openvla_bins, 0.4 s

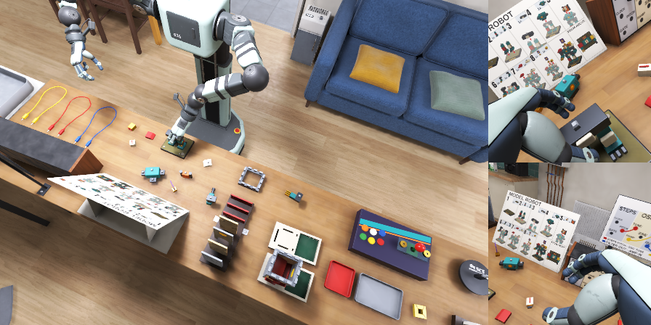R -577 -348 1069, 48 58 66, -40 82 -42, 45, tips 13 10 104, 20 68 105, 5 68 105, -8 34 55. L -305 -123 1216, -36 31 88, 39 -80 45, 56, tips 13 -5 105, 20 -74 105, 5 -74 105, -8 -34 55. Base. Camera 1154, 6 -45 -89

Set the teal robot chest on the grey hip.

128 128 128 128 128 128 144 128 128 128 128 128 128 128 128 128 128 128 128 132 132 95 129 123 118 177 128 128 128 128 128 128 128 128 128 128 128 128 128 128 128
